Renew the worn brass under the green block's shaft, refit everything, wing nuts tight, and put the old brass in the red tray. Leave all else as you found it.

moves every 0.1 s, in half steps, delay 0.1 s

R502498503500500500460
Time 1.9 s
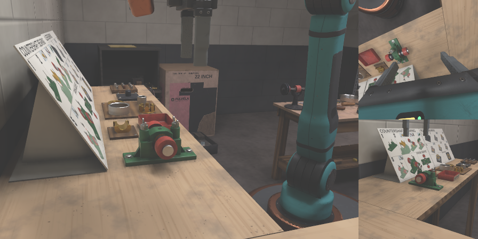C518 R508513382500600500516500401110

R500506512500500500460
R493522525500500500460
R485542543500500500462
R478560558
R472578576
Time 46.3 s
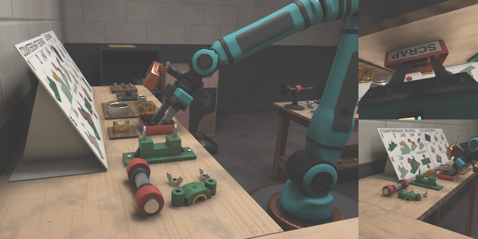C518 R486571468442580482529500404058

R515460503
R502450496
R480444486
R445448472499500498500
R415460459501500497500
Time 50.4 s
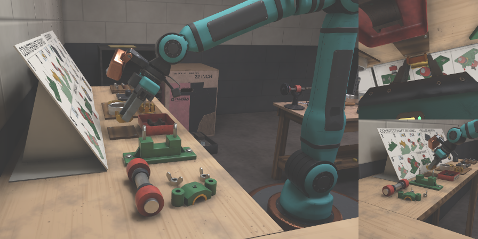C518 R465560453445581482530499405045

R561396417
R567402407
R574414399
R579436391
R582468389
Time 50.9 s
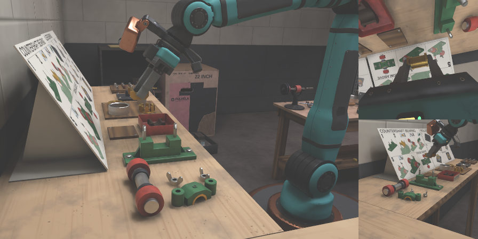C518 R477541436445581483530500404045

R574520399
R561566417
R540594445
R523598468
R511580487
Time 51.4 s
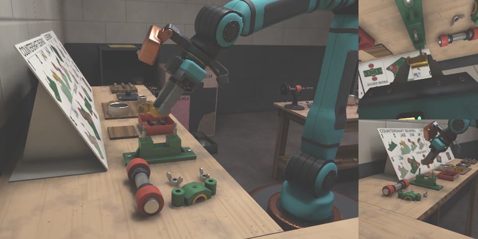C518 R491548416444581483530500405045

R507560496
R504534500
hold
hold
hold
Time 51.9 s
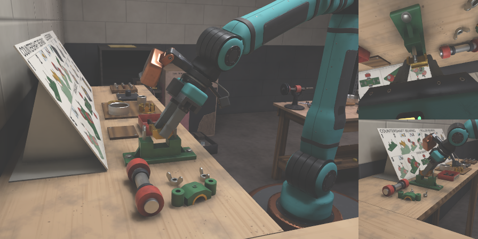C518 R492558415445581482530499405045

hold
R501500502
R501504502
R501510502
R501512502
R501512502
R501510502
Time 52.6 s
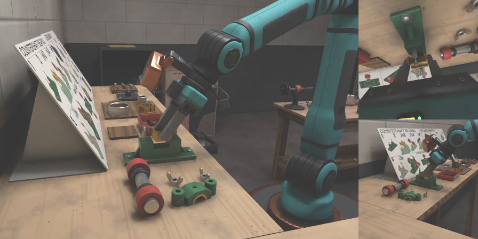C518 R492560415445582482530499405045

R503510501
R503510501
R503510501
R503512501
R503512501
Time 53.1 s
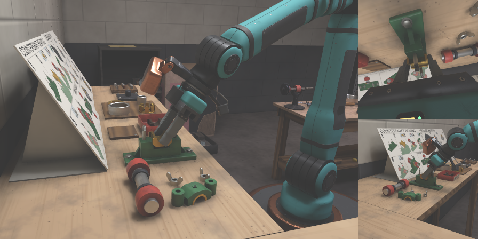C518 R492563415445581482530499405045

R503512501
R501508502
hold
hold
R501500502500500500513
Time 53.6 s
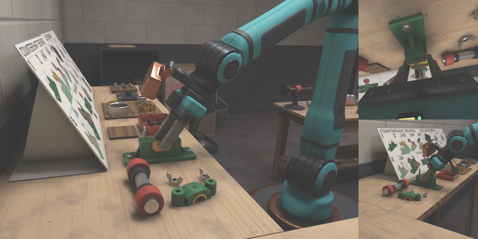C518 R492565415445581482530499405045

hold
hold
hold
R503496501
R506488503
R511478503
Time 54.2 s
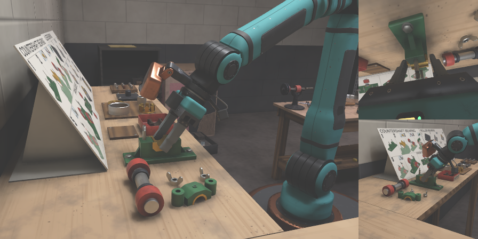C518 R492566415445581482530499405058

R515468506
R516458505
R518442504
R520422498
R519398478499502503500
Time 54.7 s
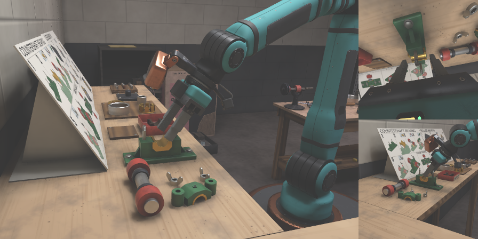C518 R495558415445581482530499405058

R517386453
R509408410498502505500
R497444377
R484494355498500505500
R476530355
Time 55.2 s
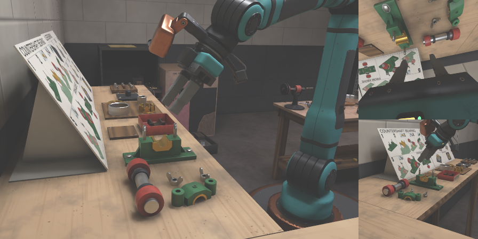C518 R497539400442580482529500404058

R473554375
R473562400498500504500
R476558433
R482548460498500504500
R488528484
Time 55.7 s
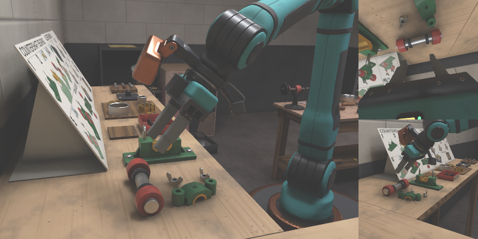C518 R491551376440578482529500404058

R495512496
hold
hold
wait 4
R500496504
hold
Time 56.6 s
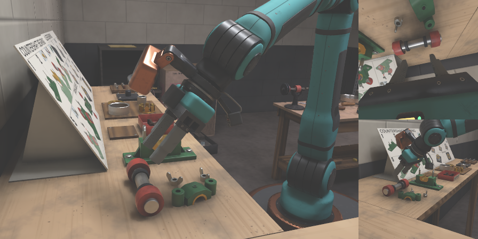C518 R490554375440578482529500404058

hold
hold
hold
R495510498
R488524495501498502500
R481538495
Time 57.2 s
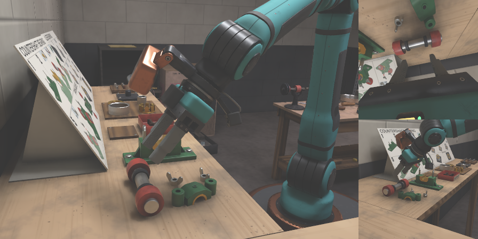C518 R490554375440578482529500404058

R481540495
R485532497
R489524497
R495512498
R498506501500500500514
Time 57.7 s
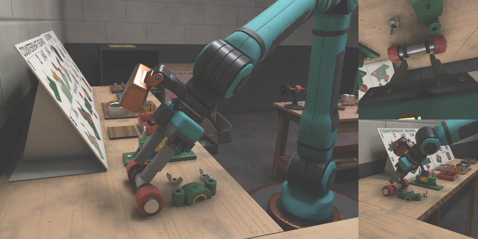C518 R486562374440578482529500404058

hold
hold
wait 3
R501490502
R502480503
R502456503
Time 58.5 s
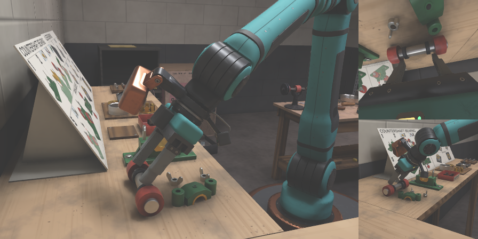C518 R486563373440578482529500404069

R504426507498500501500
R504396516
R507380528
R508376546
R510380566
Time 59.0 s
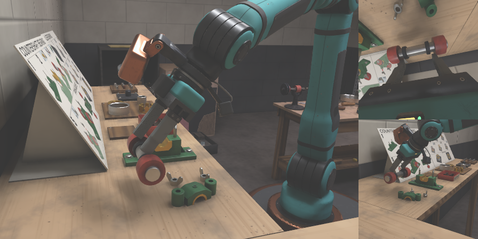C518 R486546376440578482530500404069

R512394585
R515414604
R518446616
R519480623
R518522616
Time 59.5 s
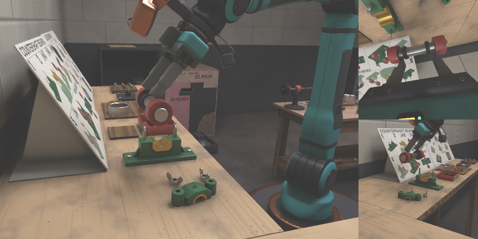C518 R488529396440578481530500405069

R515554604501500502500
R514576577
R510580550
R508568526
R505552513
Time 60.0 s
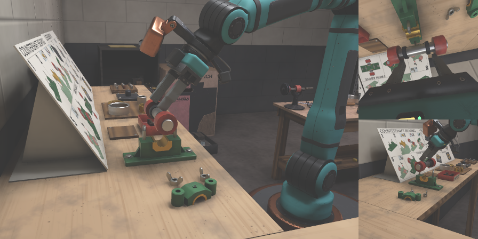C518 R490541413440578481530500405069

R505528504
hold
hold
hold
R504500502
R505508502
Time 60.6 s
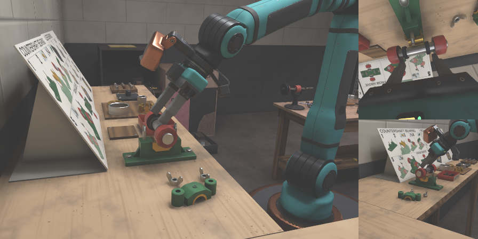C518 R491549414440578482530500405069

R505516502
R504516500
R503516501
R503514501
R504512502
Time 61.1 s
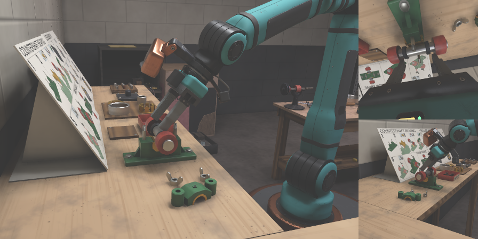C518 R491553414440578482530501405069

R504508502
R504504502
R502500503
hold
hold
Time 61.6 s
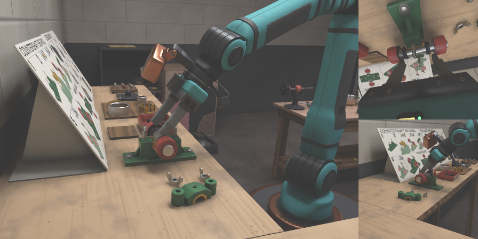C518 R491555414439577481530500405069

R503500501500500500490
hold
R503500501500500500493
hold
R504494502500500500503
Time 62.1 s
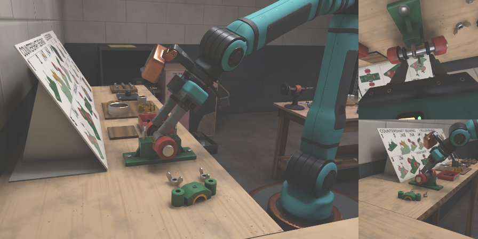C518 R491556414439577481530500405055

R509482504
R519466501500498500500
R531448494500494500500
R549444472500492500488
R567450444499488498500
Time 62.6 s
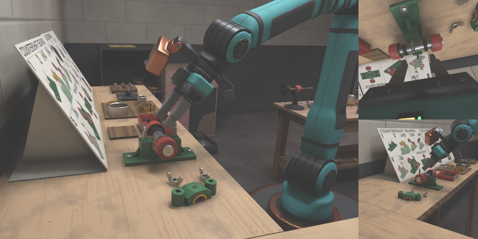C518 R493551414440577481531500405058

R581468413501486497500
R586490392501484497500
R583516379499482498500
R576540379499482498500
R561556389499482498500
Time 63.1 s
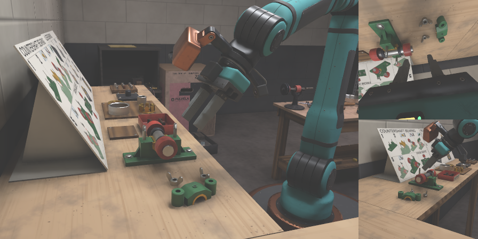C518 R511546394443578475541501409046

R545566408500482500500
R523564432498484501500
R508558457497486499500
R501542477497490499500
hold
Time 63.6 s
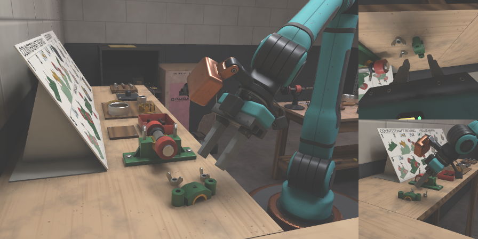C518 R518558378446578469551501414046

hold
hold
R501498502
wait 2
R496512498500498500500
R490526494
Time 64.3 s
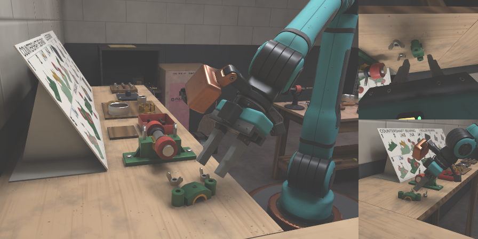C518 R518561377447578467553500415046

R483540491
R482542489
R487534493
R491524496
R495512498
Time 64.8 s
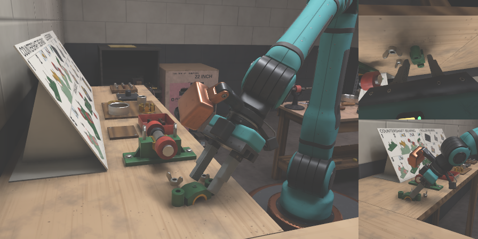C518 R515569375447578466554500416046

R497504499
hold
hold
R501498502500500500460
R501498502500500500460
R501498502500500500460
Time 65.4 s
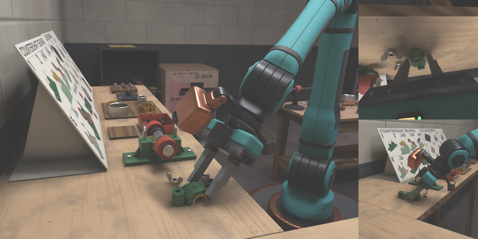C518 R514571374447578466554500416042

R501498502500500500490
R501498502500500500490
R501498502500500500490
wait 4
R502490503
R502478503
R501454506500502500500
R497428511500506500500
R491400526500510500500
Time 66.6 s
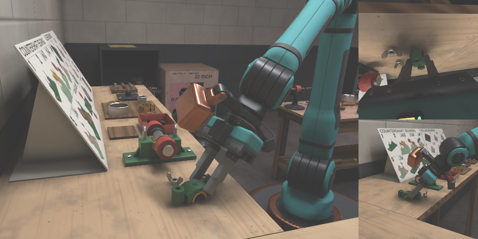C518 R514569374447578467553500415034

R484384541498514501500
R474378568498516501500
R465384589500520500500
R455400608501520502500
R449420621501520502500
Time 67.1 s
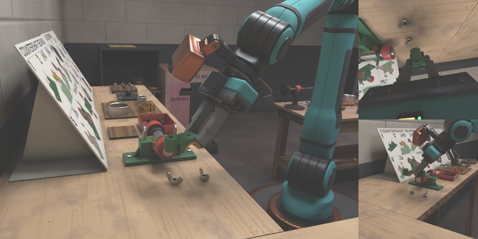C518 R510549382445578471546499411034

R447452629499520503500
R447482629499518503500
R455522608501516502500
R466548581
R481560548501506502500
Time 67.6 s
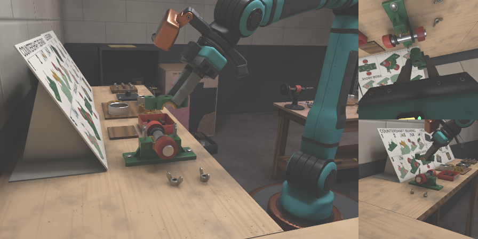C518 R498537410441578479532499405034

R491552526
R499532510
hold
hold
hold
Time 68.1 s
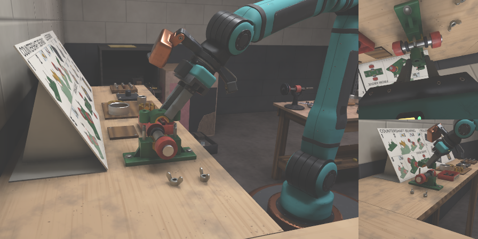C518 R495547416440578481530500405034

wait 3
R503496501
hold
hold
R502502499
R503506498
R503512498
R503512501
R503518501
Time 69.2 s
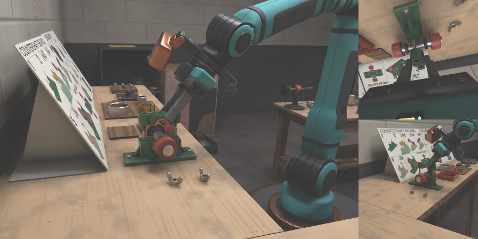C518 R495549415440578481530500405034

R502524503
R503532501
R503530501
R503524501
R503518501
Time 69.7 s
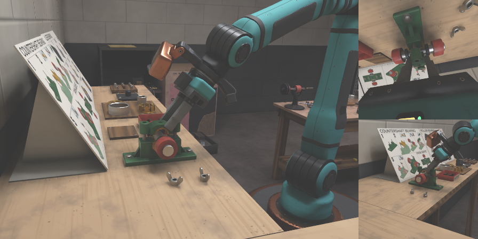C518 R495555416440578481530500405034

R503512501
R503508501
hold
hold
R503496501
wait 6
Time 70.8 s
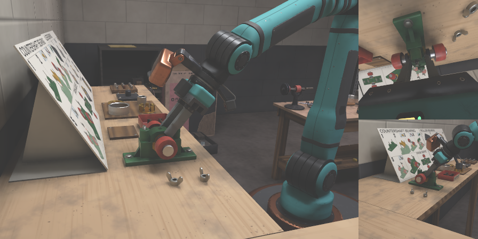C518 R495558416440578481530500405034

hold
R503496501500500500512
R503498501
hold
R504492502
R509480504
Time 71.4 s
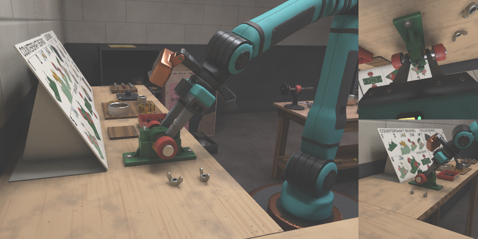C518 R495558415440578481530500404046

R514468504
R515460503
R514454501503496501500
R516448500508492498490
R522442494516482496500
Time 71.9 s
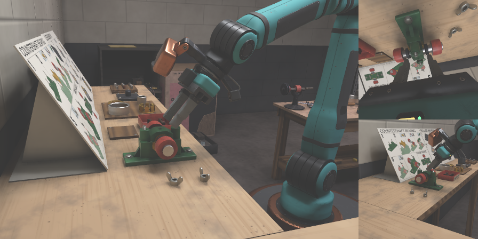C518 R498551416440578481531501405045

R529438486526470492500
R536446470533458488500
R542462453538450486500
R545488438541442484500
R544516431543436483500
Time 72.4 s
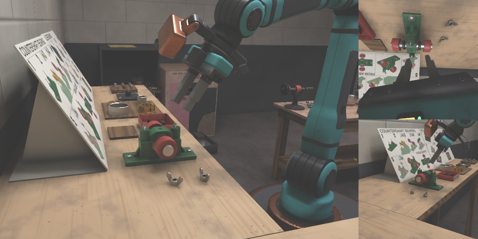C518 R504541412449584484551515415036

R542538432541430479500
R535552436540426477500
R532558443536422475500
R527560450532422475500
R525558458527422475500
